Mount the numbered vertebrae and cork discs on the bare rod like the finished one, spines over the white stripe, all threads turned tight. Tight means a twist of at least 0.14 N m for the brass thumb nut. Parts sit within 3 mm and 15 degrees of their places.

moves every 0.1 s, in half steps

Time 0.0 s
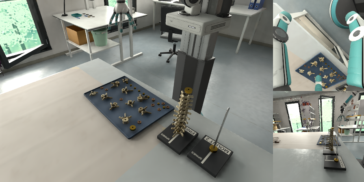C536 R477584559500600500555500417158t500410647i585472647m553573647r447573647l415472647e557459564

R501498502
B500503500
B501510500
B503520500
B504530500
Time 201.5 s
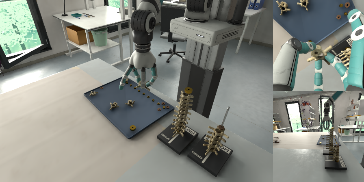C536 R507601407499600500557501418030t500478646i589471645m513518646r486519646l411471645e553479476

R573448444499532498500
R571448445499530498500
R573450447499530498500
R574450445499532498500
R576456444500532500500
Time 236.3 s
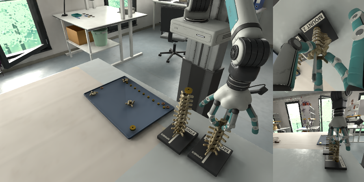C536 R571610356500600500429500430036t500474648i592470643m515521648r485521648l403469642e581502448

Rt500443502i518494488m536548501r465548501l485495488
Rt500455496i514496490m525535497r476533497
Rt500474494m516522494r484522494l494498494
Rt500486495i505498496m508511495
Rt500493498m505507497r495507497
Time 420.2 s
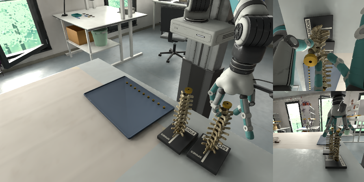C536 R570596356500600500402500522042t500470647i611464631m517523646r483524647l389464631e581497451

Rt500503498m499498499r501498499l498500498
Rt500509496i499500501m495493497r504494497l501500501
Rt500516493i496501504m492489494r507490494l504501503
Rt500516493i493502506r507490494l506502505
Rt500516493i493503506m492489494r508489494l507502506
Ri494502505l506502505
Ri495502504r507489495l506502505
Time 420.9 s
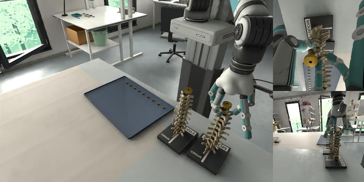C536 R570596356500600500402500522039t500472646i604466637m516522646r485522646l396466637e581497451

Ri496501503
hold
hold
R500498503
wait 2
R500498503500504500500
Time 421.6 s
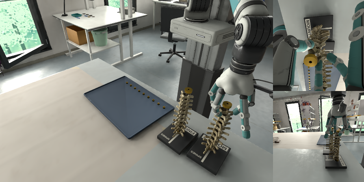C536 R570596356500600500402500522039t500472646i600467640m516521646r485522646l400468640e581497451

R498498504500508500500
R498498504500510500500
R498498504500510500500
R498498504497510500500
R500498506497510500500i499500500m491491495
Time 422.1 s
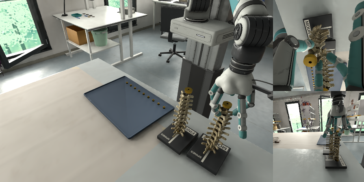C536 R569596356500600499405500530039t500472646i600467640m516521646r485522646l400468640e581496451

R500498506500512500500
R498498504500512500500
R498498504500510500500i496501502r505488495
R500498506500510500500i494502503
R500498506500510500500
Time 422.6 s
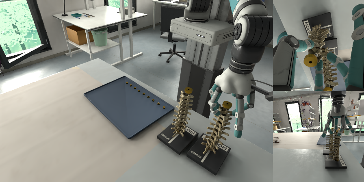C536 R569596356500600500408500539039t500472646i595469642m517521646r486523646l400468640e580496452

R498498504500512500500i495502503m490491494
R498498504500512500500i495502503
R500498506500510500500
R500500506499510498500
R501500504499510498500
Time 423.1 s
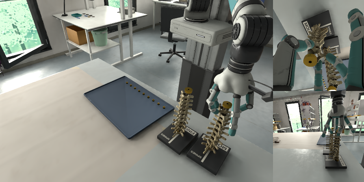C536 R569596357500600500412500548038t500472646i590471645m515521645r484522646l400468640e580496452

R501498504500512500500m493491496r507488494
R500498506500512500500
R500500506500510500500
R498500504500510500500
R498500504500510500500
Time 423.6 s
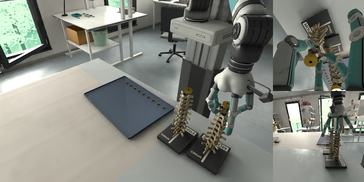C536 R569596357500600500417500556038t500472646i589471645m516520646r485523646l400468640e580496452

R498500504500512500500m491492495r504487494
R500500506499512498500
R500500506499512498500
R500500506500512500500
R500500506500510500500
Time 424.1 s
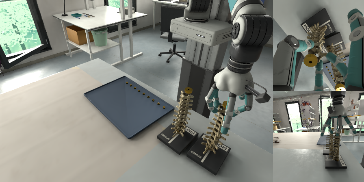C536 R568596357500600500423500564038t500472646i589471645m516520646r485523646l400468640e580496452

R500500506500510500500m490493495
R500500506500512500500
R500500506500512500500
R501500507500512500500r503485494
R502500509500512500500m491495496
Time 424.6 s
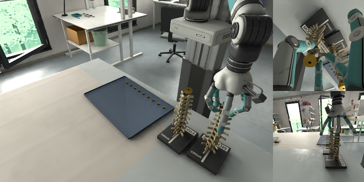C536 R568596357500600499430500571035t500474645i589471645m514518644r484523646l400468640e580495452

R502502509502510499500
R503500510502510499500m495494496r508489494
R506500508500508500500t500505498i500500499m497496498r508491495
R508502506500504500500t500499501i506498496m502500501r505496497l497499497
R508502506t500489504i513496492m507507503r498503500l494498496
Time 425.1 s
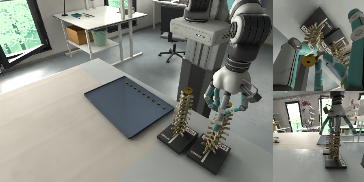C536 R567596357500600499435500576024t500483641i590471645m510515643r485520645l400468640e580495453

Rt500483505i518494489m510512504r494507501l488496490
Rt500481506i516495489m510513504r494508502l490497492
Rt500481505i513496490r495507501l492497493
Rt500485504m503504501r498503501
R501500504500500500500t500495501r499501500
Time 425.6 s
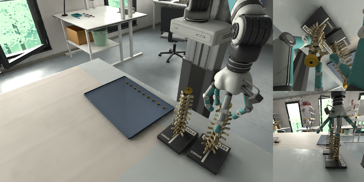C536 R568596358500600500435500576057t500460647i612464630m521528647r480529647l388463630e580495452

R500494503t500502500l499500499
R500478503t500505499
R500460503t500502499m502502500r498502500
R503448500t500499499m502503500
R506444495
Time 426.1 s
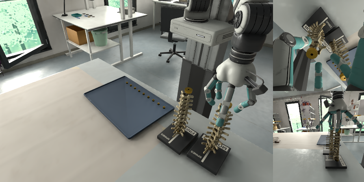C536 R568589357500600499435500576058t500463647i612464629m522529647r479530647l388463629e580493454

R514440483t500499500
R519438473
R521448475
R516460481
R508476494
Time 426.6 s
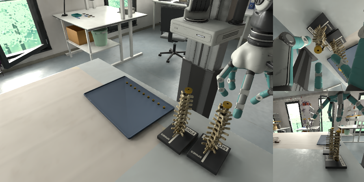C536 R572576351500600500435500576060t500462647i612464629m523531647r478531647l388463629e582495452

hold
R501498504
hold
hold
hold
R497514515500510500500m499499500r500499500
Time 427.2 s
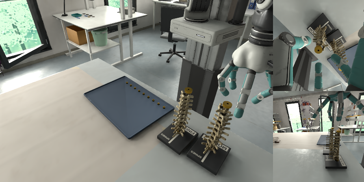C536 R573575351500600500435500576060t500462647i612464629m523531647r478531647l388463629e582495452

R495534525500522500500t500504499i499500501m497497499r502497499l501500501
R493546532500530500500t500501500i501500500m499499500r501499500l499500500
R493550532500532500500t500502499m499498499r502498499
R495544528500526500500t500506498i498501502m497495498r504495498l502501502
R497538521500518500500t500501500i499500500m500499500r500499500l501500500
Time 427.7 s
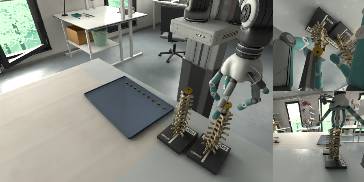C536 R571587357500600500455500590054t500465646i612464630m521528646r480528646l388464630e581492454

R499532511t500503499i499500500m498497499r502497499l501500500
R500530506t500497501i503499497m501502501r498502501l497499497
R501528504t500498501i502499498r499502501l498499498
R501526504t500499501i504498496m500501501r500501501l496499496
R503514503t500503501m498497501r502497501
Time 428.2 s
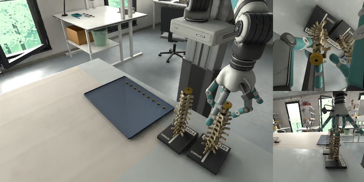C536 R570596358500600500459500591053t500465646i609464632m520528646r480528646l391464633e581494453

Rt500507500m495494500r505493500
Rt500510500m494492500r506492500
Rt500504499i503500497m498497499r502497499
Rt500509496i500501500m495493496r505493496l499499499
R498498504t500513493i497501503m494491494r507491494l502500501
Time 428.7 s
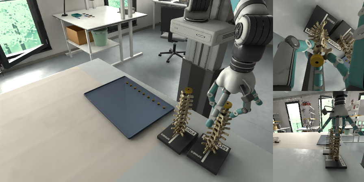C536 R571596358500600500459500591039t500472647i609464632m516522647r484522647l392465633e581494453

Rt500511495i495502504m495492496r505494497l505501504
Rt500511495i495502504m495492496r504496498l505502504
Rt500513494i495502504m494491496r505495497l504502503
Rt500514493i494502504m494490495
Rr506494497
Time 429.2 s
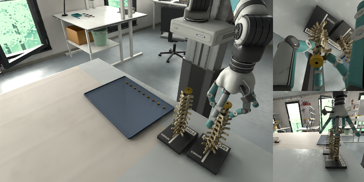C536 R571596358500600500459500591035t500473645i602467639m515521645r485519645l401468641e581494453

Ri497501502m494489495l499500499
R501496504500494500500i496501502
R503496503500460500500
R504496502498424501500
R504496502498408501500t500513494i496501502m495487494
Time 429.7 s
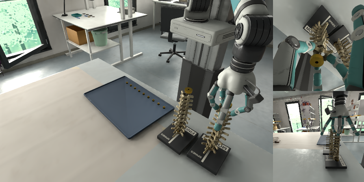C536 R571596358500600500441500581033t500475644i596469642m514522646r484517645l405469643e581494453

R504496499500404500500i496501502m495484493r510498497
R506496495499402498500i496501502m494486494r510498497
R506498498499400498500t500505499i497501501
R508498501499402498500i497501501m492488494r507498498
R510496502500412500500t500505498
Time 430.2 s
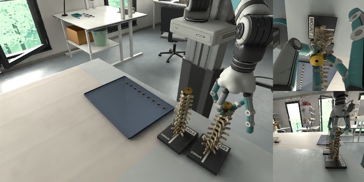C536 R572596358500600500400500505025t500483642i591470644m514522646r485512643l405469643e582494453

R507498502500462500500t500504498
R504498502500514500500t500502499m495491496r505499499l496498498
R501498502499522498500t500501500m498497499r502499500l499499499
R501498502499510498500t500499500m500501500r499500500l501500500
Rl502501501
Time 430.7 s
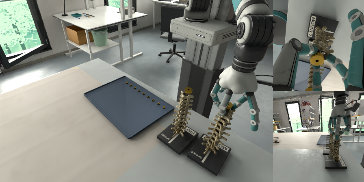C536 R572596358501600500401501488026t500483642i589471645m514523647r484512644l404469642e582494453

Rt500499500r499501500l503502502
Rt500498500m500500499l502501502
Rt500494501i505498498m502502499r498505500l499500500
Rt500487503i511497494m505505500r496511501l491497494
Rt500481504i515495491m507506500r494516501l487495491
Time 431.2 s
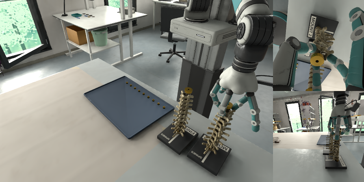C536 R573596358501600500401501488035t500478643i593470643m516526646r481516644l404469643e582494452

Rt500482504i514496491m505504500r494517502l491497493
R500498503t500492502i512496491m502501500r496515502l488496490
Rt500499501i509497493r500506501
Rt500503500i506498495r502499501l491497492
Rt500502500i504499496m500499500
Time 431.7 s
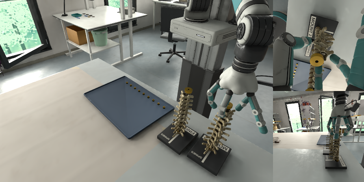C536 R573596358501600500401501488058t500464646i611464631m520529646r477532646l393465635e582494452

Rr502496500l494498495
hold
R501494504i504499496
R501478504i504498496
R501462504t500498500i504498496m502502500r499502500l497499497
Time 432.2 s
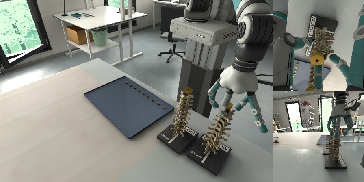C536 R573595358501600500401501488055t500465646i610465632m520529646r479529646l389464631e582494453

R504450502498502501500t500497500i504498496
R509444498498506501500i503499497
R516438491500514500500
R525436487500522500500i501500499
R525446487500520500500
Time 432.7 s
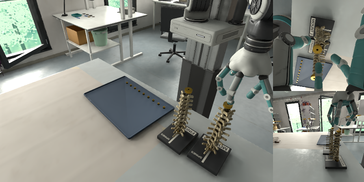C536 R576580356500600500400500498060t500462646i612463630m522531646r478531646l389464631e584490455

R521460490500516500500
R510478497
R504490502
hold
hold
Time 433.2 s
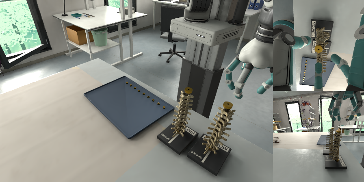C536 R579575354500600500400500506060t500462646i611464631m522531646r478531646l389464631e585491455

R495510504500484500500
R491524505500464500500
R487536506500446500500
R485540507500434500500
R485540507500436500500
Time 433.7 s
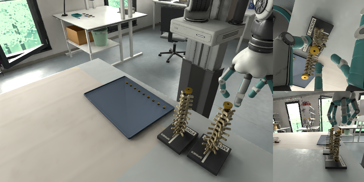C536 R576582354500600500405500469060t500462646i611464631m522531646r478531646l389464631e584493453

R488536507500444500500
R492532506500460500500
R495530507500478500500
R498530504500490500500
R500528503
